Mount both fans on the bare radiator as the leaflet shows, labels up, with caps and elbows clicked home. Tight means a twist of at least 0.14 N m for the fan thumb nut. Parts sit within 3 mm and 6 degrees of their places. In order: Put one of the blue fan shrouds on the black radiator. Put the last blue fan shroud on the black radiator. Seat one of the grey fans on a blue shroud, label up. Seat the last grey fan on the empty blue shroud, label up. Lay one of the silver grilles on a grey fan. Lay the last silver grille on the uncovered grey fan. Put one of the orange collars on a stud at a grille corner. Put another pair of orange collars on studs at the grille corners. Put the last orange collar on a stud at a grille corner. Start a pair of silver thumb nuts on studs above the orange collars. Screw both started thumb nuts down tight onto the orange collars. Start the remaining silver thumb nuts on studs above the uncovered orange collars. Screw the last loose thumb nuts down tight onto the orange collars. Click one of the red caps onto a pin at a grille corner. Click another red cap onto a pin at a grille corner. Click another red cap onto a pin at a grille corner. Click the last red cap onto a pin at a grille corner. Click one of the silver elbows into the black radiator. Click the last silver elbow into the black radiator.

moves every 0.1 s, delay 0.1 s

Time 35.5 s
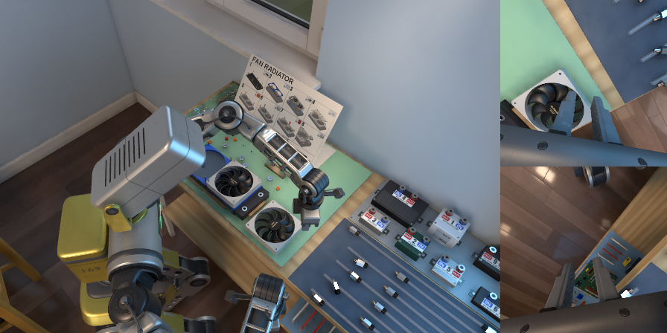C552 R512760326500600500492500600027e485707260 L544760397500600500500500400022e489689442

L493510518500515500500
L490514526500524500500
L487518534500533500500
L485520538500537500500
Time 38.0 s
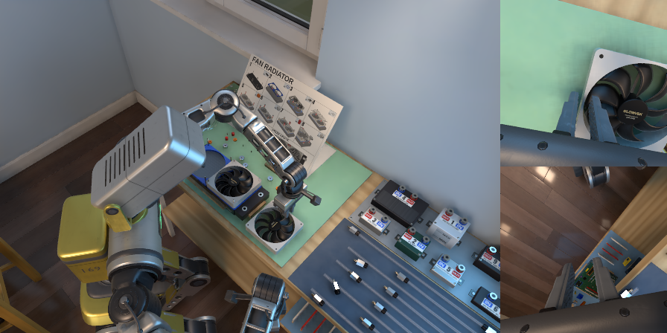C552 R512760326500600500492500600027e485707260 L535782421500600500431500428016e484699464

hold
hold
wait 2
L500495500
L499490500e498491500
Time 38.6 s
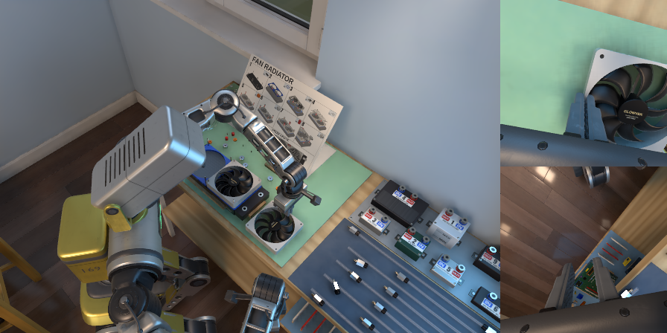C552 R512760326500600500492500600027e485707260 L535782422500600500431500428002e484699464

L495481503
L490475507500499500500
L484467512500494500500
L479462516499489501500
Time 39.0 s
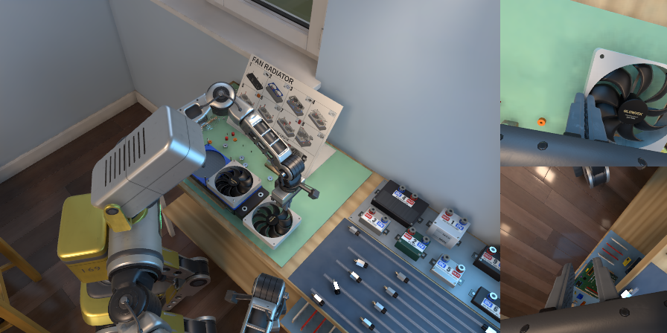C552 R512760326500600500492500600027e485707260 L532774424500600500432501427002e481694466

L473463520499485501500
L468470524500482501500
L461481528500478501500
L455490533500474501500
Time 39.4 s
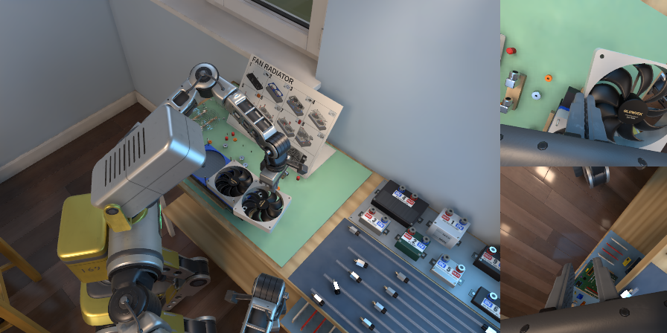C552 R512760326500600500492500600027e485707260 L519760432500600500451500413002e469686477

L451496536500472501500e451506537
L450498537500471501500e446519539
L449499537500471501500e441528537
L449499538500471500500e437535531
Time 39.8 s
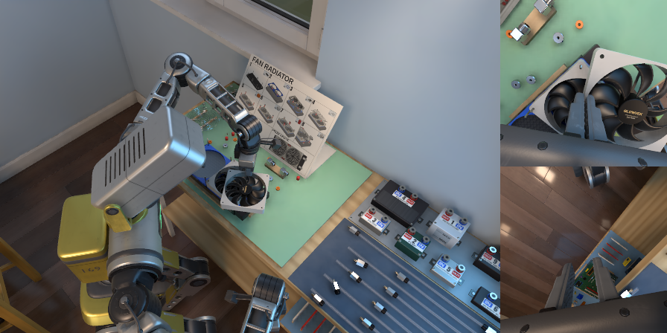C552 R512760326500600500492500600027e484707260 L501758445500600500484500401002e449688492

L449499538500471501500e433540524
L449499538500470501500
L449499538500470501500
L449499538500471501500
